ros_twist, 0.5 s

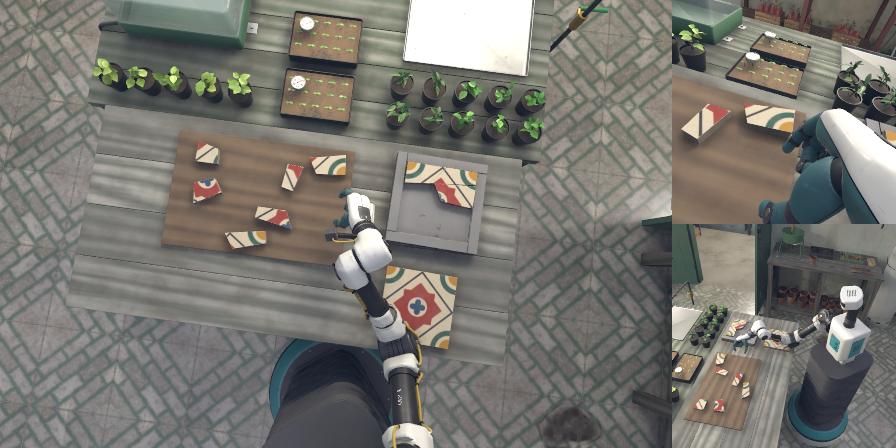R 597 -343 914, 29 33 -90, 76 -65 1, 37, tips 15 11 124, 15 83 125, 6 44 75, -10 40 66, -22 39 59. Base. Camera 461 -257 2042, 9 -5 -99, -48 -88 0

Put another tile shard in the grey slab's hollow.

twist: {linear: {x: 0.091, y: 0.233, z: -0.014}, angular: {x: 0.34, y: -0.31, z: -0.04}}
gripper: {position: 0.037}
thumb: {thumb_x: 0.000, thumb_y: 0.000, thumb_z: 0.000}
index: {index_x: 0.000, index_y: 0.000, index_z: 0.000}
middle: {middle_x: 0.000, middle_y: 0.000, middle_z: -0.002}
ring: {ring_x: 0.000, ring_y: 0.000, ring_z: 0.000}
little: {little_x: 0.000, little_y: 0.000, little_z: 0.000}
cmd_vel: {linear: {x: 0.000, y: 0.000}, angular: {z: 0.000}}
